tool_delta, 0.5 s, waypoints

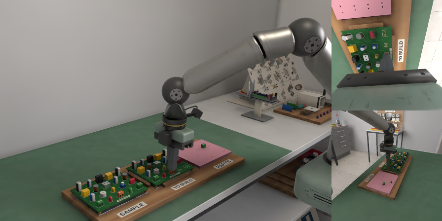R 32 488 947, -1 100 -1, 70 0 -71, 0. Camera 1397, 1 32 95, 100 -3 0

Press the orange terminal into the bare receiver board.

R500500504500501500501
